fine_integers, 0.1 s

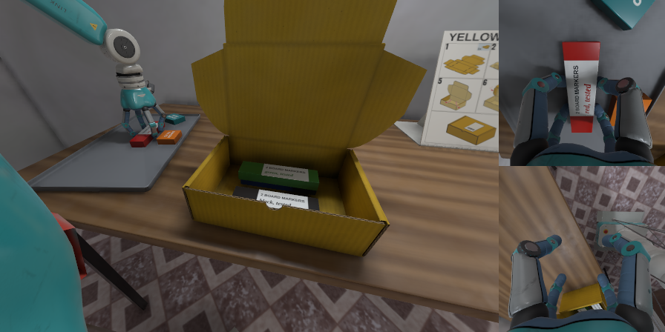R 407 -198 924, 0 -1 -100, -72 70 0, 79, tips 0 -46 123, 46 0 123, 0 46 123, -46 0 123. L 326 607 798, -1 0 -100, 100 -8 -1, 51, tips 0 32 123, 33 0 122, 0 -33 122, -32 0 122. Base. Head 40 36. Camera 144 56 1022, 62 52 -59, 64 -77 0
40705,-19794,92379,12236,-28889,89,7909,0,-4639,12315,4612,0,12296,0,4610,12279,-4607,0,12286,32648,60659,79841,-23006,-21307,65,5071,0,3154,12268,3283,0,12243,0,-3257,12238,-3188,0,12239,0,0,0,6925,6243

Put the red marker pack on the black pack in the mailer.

40707,-19797,92377,12236,-28889,88,7953,0,-4656,12315,4678,0,12267,0,4637,12278,-4589,0,12280,32684,60656,80732,-23008,-21305,66,3585,0,1920,11862,1446,0,11688,0,-1424,11683,-1368,0,11671,-13,1,5,6910,6241
